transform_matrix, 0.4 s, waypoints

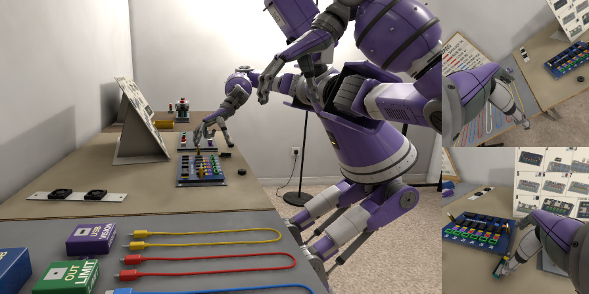R 473 -56 57, 2 52 -85, 100 -4 0, 96, tips 15 -12 123, 23 105 125, 6 106 125, -10 40 66. L 348 367 259, 0 0 -100, -100 0 0, 96, tips 15 12 123, 21 -106 124, 4 -106 125, -13 -107 122. Base. Camera 565 965 317, -11 -96 -26, -99 12 1
right matrix: 0.040 0.999 0.019 0.473 0.852 -0.044 0.522 -0.056 0.522 -0.005 -0.853 0.057; gripper: 0.096; thumb: 0.015 -0.012 0.123; index: 0.023 0.105 0.125; middle: 0.006 0.106 0.125; ring: -0.010 0.040 0.066
left matrix: 0.000 -1.000 0.000 0.348 -1.000 0.000 0.000 0.367 0.000 0.000 -1.000 0.259; gripper: 0.096; thumb: 0.015 0.012 0.123; index: 0.021 -0.106 0.124; middle: 0.004 -0.106 0.125; ring: -0.013 -0.107 0.122
base: 0.000 0.000 0.000

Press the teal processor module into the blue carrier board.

right matrix: 0.292 0.953 0.082 0.465 0.838 -0.296 0.458 -0.051 0.461 -0.065 -0.885 0.055; gripper: 0.066; thumb: 0.015 0.012 0.124; index: 0.023 0.089 0.125; middle: 0.006 0.086 0.125; ring: -0.010 0.040 0.065
left matrix: 0.001 -1.000 0.000 0.348 -1.000 -0.001 0.000 0.368 0.000 0.000 -1.000 0.260
